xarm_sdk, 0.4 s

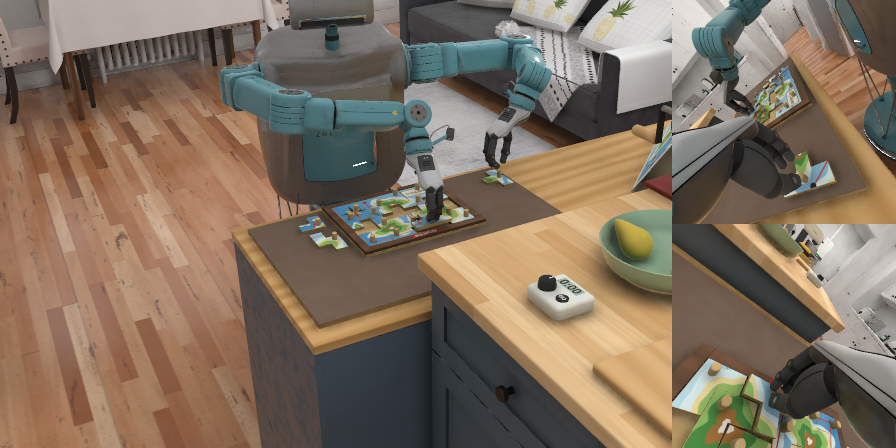R 550 130 58, 0 0 -100, 100 -7 0, 4, tips 15 36 125, 24 53 125, 6 55 126. L 345 367 67, 0 -1 -100, -49 87 -1, 18, tips 16 -31 125, 24 -64 126, 6 -63 125. Base. Camera 2191 -370 968, -87 15 -48, 20 98 -6
right.set_servo_cartesian([549.9, 129.7, 58.0, 179.9, 0.1, 86.1])
right.set_gripper_position(33)
right.move_thumb(15.5, 35.6, 124.6)
right.move_index(24.3, 53.2, 125.5)
right.move_middle(5.9, 55.5, 126.1)
left.set_servo_cartesian([345.3, 367.3, 66.6, -179.5, 0.0, -150.6])
left.set_gripper_position(159)
left.move_thumb(15.6, -30.6, 124.7)
left.move_index(23.7, -63.6, 125.7)
left.move_middle(6.0, -63.4, 125.5)
base.move(0.0, 0.0, 0.0)

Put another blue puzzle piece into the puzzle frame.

right.set_servo_cartesian([550.2, 129.7, 57.2, 179.9, 0.1, 86.2])
right.set_gripper_position(0)
right.move_thumb(15.9, 40.2, 123.5)
right.move_index(23.8, 51.5, 124.9)
right.move_middle(5.8, 52.3, 124.8)
left.set_servo_cartesian([345.1, 371.0, 59.6, -180.1, -0.1, -150.2])
left.set_gripper_position(160)
left.move_thumb(15.5, -30.0, 124.7)
left.move_index(23.7, -63.4, 125.7)
left.move_middle(6.0, -63.2, 125.5)
